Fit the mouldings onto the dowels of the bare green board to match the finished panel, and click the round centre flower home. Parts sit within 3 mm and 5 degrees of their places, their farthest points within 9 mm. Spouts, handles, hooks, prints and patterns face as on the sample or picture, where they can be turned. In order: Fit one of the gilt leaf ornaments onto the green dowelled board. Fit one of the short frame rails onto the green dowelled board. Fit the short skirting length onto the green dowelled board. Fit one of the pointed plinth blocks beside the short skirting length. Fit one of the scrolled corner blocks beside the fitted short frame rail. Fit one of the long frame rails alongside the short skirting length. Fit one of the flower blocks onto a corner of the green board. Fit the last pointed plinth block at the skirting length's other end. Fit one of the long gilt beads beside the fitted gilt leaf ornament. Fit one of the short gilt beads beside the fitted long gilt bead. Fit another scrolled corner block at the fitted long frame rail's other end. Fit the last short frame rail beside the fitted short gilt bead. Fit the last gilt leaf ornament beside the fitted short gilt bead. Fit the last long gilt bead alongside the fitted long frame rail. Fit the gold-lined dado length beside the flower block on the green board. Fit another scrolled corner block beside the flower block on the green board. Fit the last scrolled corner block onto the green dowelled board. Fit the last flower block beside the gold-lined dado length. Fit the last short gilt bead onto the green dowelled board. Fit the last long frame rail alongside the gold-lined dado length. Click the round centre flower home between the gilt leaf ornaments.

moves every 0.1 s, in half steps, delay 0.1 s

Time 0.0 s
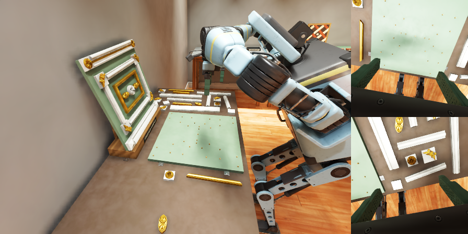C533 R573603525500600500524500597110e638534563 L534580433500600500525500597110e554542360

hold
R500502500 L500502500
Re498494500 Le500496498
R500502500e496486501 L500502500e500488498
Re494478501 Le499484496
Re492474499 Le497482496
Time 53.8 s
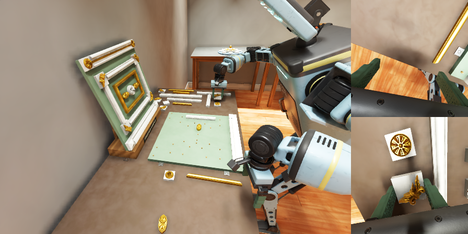C533 R574648545499600500401499514053e643580579 L558634342500600501505499600110e617574293

R494460456500526500500
R490470437500540500500
R487478417500552500500
R485486401500562500500e433512479
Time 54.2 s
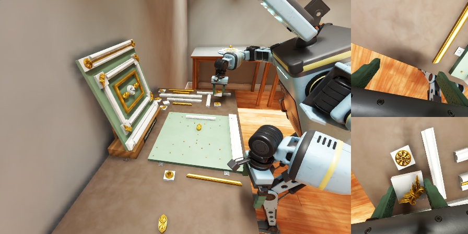C533 R573639536499600500406499533053e639579578 L558634342500600501505499600110e617574293

R482490393500570500500e419512470
R481494391498572498500
R483498389498572500500
R483500391500570500500
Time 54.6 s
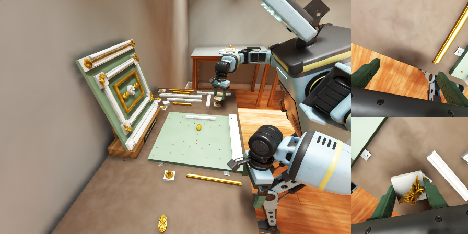C533 R570636513499600500433499574053e622582571 L558635342500600500505500600110e617574293

R483504391500570500500
R483506391498572500500
R485510399498568500500
R486516411500558500500e443522433
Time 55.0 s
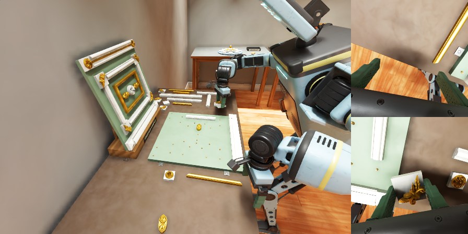C533 R566637490498600500480499598053e604589558 L558634342500600500505500600110e617574293

R488522429500546500500
R491524449500534502500
R496528468498522500500
R498528488
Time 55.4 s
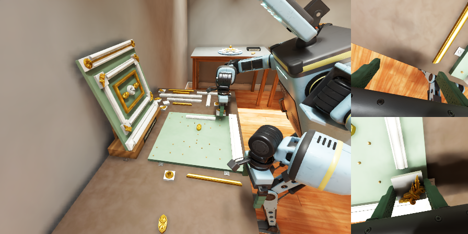C533 R564641474498600501516500599053e595594545 L558634342500600501505499600110e617574293

R500522500
R500510502
hold
hold
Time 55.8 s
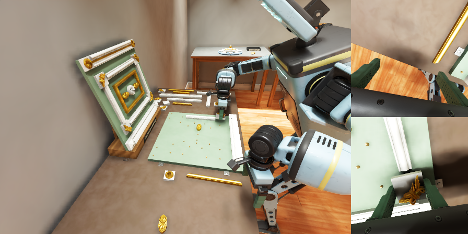C533 R564645472498600500519501598053e595597544 L558634342500600501505499600110e617574293

hold
R500504500
R500510500502500502500
R500512500
R500512500
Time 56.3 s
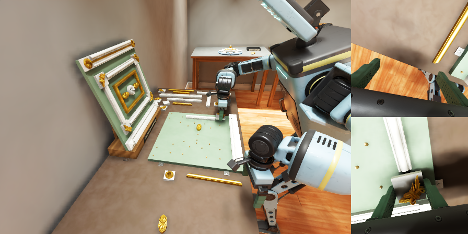C533 R564646472498600500519500598053e595597544 L558634342500600501505499600110e617574293

R498510500
R498508500
R496506501
R498508500
